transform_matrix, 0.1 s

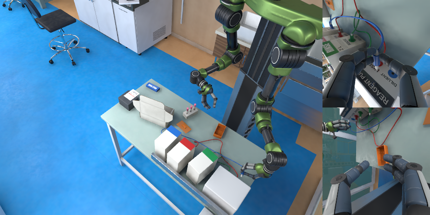R 263 -1 1045, 12 76 -64, 38 -63 -67, 30, tips 0 -24 145, 12 23 147, -12 23 146. L 338 452 961, 41 -53 -74, -25 71 -65, 7, tips 0 14 144, 12 -9 146, -12 -11 147. Base. Camera 1025 700 2206, -30 -56 -77, -88 47 0
right matrix: 0.916 0.383 0.115 0.263 0.169 -0.631 0.757 -0.001 0.363 -0.675 -0.643 1.045; gripper: 0.030; thumb: 0.000 -0.024 0.145; index: 0.012 0.023 0.147; middle: -0.012 0.023 0.146
left matrix: -0.876 -0.254 0.410 0.338 -0.456 0.712 -0.534 0.452 -0.157 -0.654 -0.740 0.961; gripper: 0.007; thumb: 0.000 0.014 0.144; index: 0.012 -0.009 0.146; middle: -0.012 -0.011 0.147
base: 0.000 0.000 0.000

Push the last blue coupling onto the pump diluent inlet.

right matrix: 0.916 0.384 0.115 0.263 0.169 -0.631 0.757 0.000 0.363 -0.674 -0.643 1.045; index: 0.012 0.023 0.146
left matrix: -0.932 -0.152 0.330 0.337 -0.336 0.707 -0.622 0.491 -0.139 -0.690 -0.710 0.929; gripper: 0.000; thumb: 0.000 -0.011 0.131; index: 0.012 0.011 0.136; middle: -0.012 0.011 0.136
